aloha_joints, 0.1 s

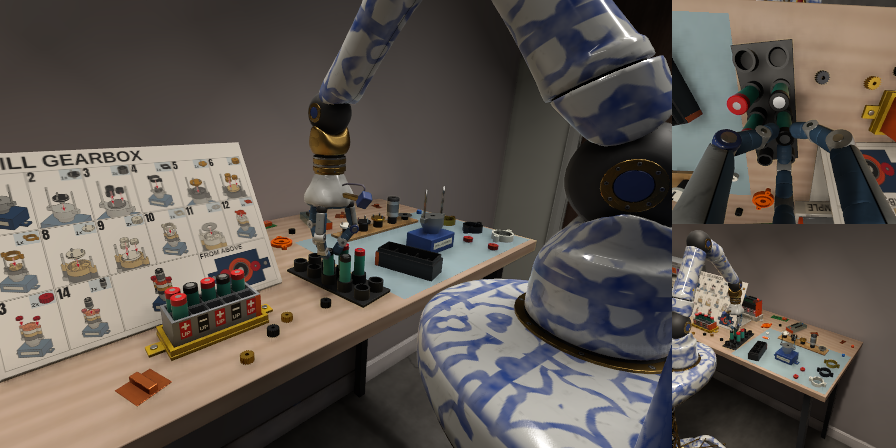R joints -21 27 -7 114 5 39 -59, 465 110 77, 0 0 -100, 33 94 0, 15, tips 0 -15 146, 14 8 146, -14 8 146. Torso joints 593. Base. Camera -84 436 332, 81 -50 -30, -52 -85 2
[-0.371, 0.478, -0.123, 1.982, 0.081, 0.685, -1.032, 0.10, 0.000, -0.015, 0.146, 0.014, 0.008, 0.146, -0.014, 0.008, 0.146, 0.593, 0.000, 0.000, 0.000]

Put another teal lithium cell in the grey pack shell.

[-0.372, 0.467, -0.124, 1.980, 0.079, 0.698, -1.030, 0.00, 0.000, 0.000, 0.138, -0.005, -0.002, 0.134, 0.005, -0.002, 0.134, 0.593, 0.000, 0.000, 0.000]
